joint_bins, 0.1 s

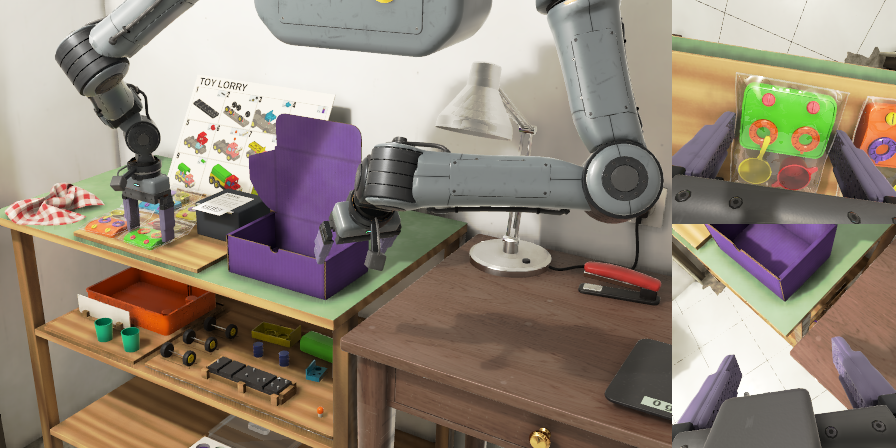R joints -17 28 -111 116 73 -27 -19, -20 30 165, 43 48 -76, 74 -67 0, 94. L joints -40 40 28 81 -61 -32 37, 134 594 35, 0 0 -100, 11 99 0, 94. Torso joints 592. Base. Camera -1147 -568 718, 81 45 -37, 48 -88 0

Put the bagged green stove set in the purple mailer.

128 128 128 128 128 128 128 255 128 128 128 128 128 128 128 244 128 128 128 128
